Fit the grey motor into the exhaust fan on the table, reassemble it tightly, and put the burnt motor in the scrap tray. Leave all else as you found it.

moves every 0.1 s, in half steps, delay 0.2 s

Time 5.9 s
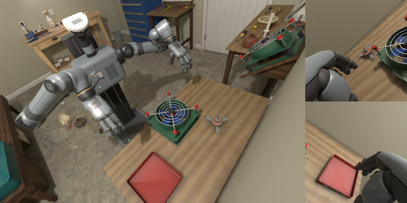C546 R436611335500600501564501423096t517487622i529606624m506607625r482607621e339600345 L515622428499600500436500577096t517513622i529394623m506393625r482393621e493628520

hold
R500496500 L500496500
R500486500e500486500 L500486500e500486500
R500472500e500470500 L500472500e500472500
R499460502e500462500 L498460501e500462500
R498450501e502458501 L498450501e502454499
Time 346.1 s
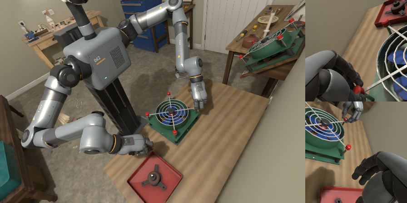C546 R459639313500600500596500529050t517514623i527580624m506580625r487540566e352609324 L530653375500600500489500599012t516470624i525441625m506442624r486458557e520558475

L500486500t500504500i501493500m500494500r500501501e496480493
L498476499t500498500i500501500m500502501r500502510e495478503
L498480501i500501500
L498486499t501497500i500501500m500505500
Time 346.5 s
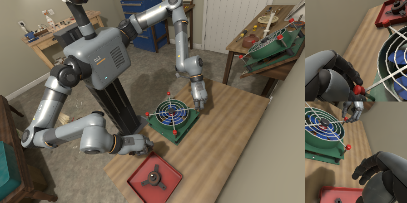C546 R459639313500600500596500529050t517514623i527580624m506580625r487540566e352609324 L530651375500600500489500599020t516473624i525436625m506437624r487458558e519554475

L501492498m500506500
L501496498m500506500
Lm500506500
Lt500493498i500504499m500502498
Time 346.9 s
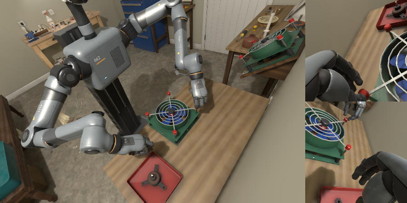C546 R459639313500600500596500529050t517514623i527580624m506580625r487540566e352609324 L530649375500600500489500599014t517470624i525437625m506443625r487460567e519553475

L499504502t501483495i499509497m500505496r500500497
L499510502t500495500i500505500m500501500r500501500
L502514501i500502501r500500501
L502516501t499502502i500501501
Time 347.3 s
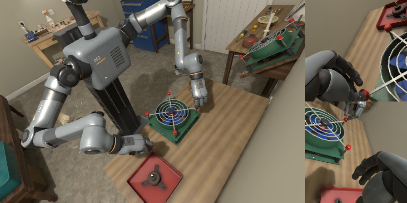C546 R459639313500600500596500529050t517514623i527580624m506580625r487540566e352609324 L530649375500600500489500599000t517460621i524443623m506450622r487460565e519553475

L501522504t499503501i500504500
L503530505i500505500
L503536505t500497499i500501499m500498501
L502542507t500493498i500501499m500499501r500500498
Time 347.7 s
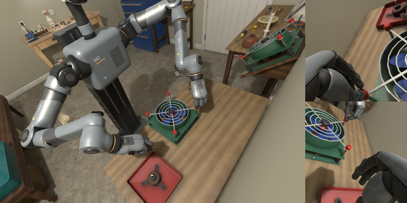C546 R459638313500600500596500529050t517514623i527580624m506580625r487540566e352609325 L530650374501600499489501599000t517462623i524445625m506451623r487460567e519555475

L502544507r500500497
L505540506
L503532505r500500498
L503518503
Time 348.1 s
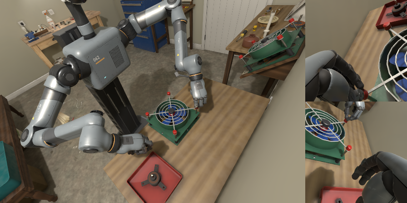C546 R458638314501600500596500529050t517514623i527580624m506580625r487540566e352609325 L530651375501600499489502599000t517461623i524447624m506451622r487460565e520556475

L501500502t500498500i500498500m500497502r500499500
L502486501t500503500i500495500m500492502r500500502
L501484498t500507501i501493501m500488502r500500503
hold
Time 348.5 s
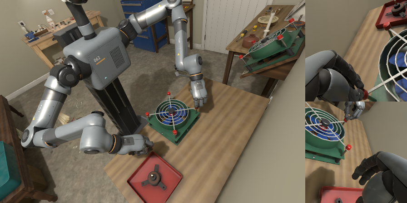C546 R459639313500600500596500529050t517514623i527580624m506580625r487540566e352609325 L530650375500600500489500599000t517460623i524446624m506450623r487459564e519553475

L498496501
hold
L502498501t500503500i500497500m500498500
L502488507t500508500i501492500m500492500
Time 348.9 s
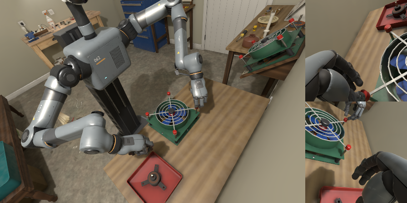C546 R459639313500600500596500529050t517514623i527580624m506580625r487540566e352609324 L530648375500600500489500599011t517467623i525440625m506439624r487459566e519553475

L503476520500502500500t500513500i501487500m500487500
L509478542500508500500t500516500i502484500m500484500
L519486564500514500500t500513500i501488500m500488500e485476544
L525490585502518501500e484496568
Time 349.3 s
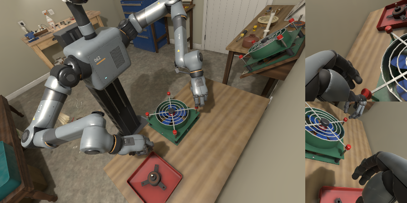C546 R459639313500600500596500529050t517514623i527580624m506580625r487540566e352609325 L531645378500600500490500600031t517477624i526429625m506429624r487459566e517548479

L527490600502520501500t500503500e480514588
L525488605502522501500e475522593
L527486608502522501500e469520585
L527486606500522500500e467514571
